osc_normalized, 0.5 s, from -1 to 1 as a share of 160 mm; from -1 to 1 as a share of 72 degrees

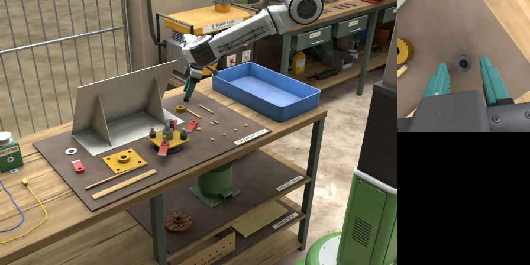R 852 103 53, 17 30 -94, 87 -50 0, 45. Base. Camera -628 1198 903, 68 -53 -50, -62 -78 -1

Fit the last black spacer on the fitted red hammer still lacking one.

[0.014, 0.036, -0.085, 0.000, 0.000, 0.000, 0.05, 0.000, 0.000, 0.000]
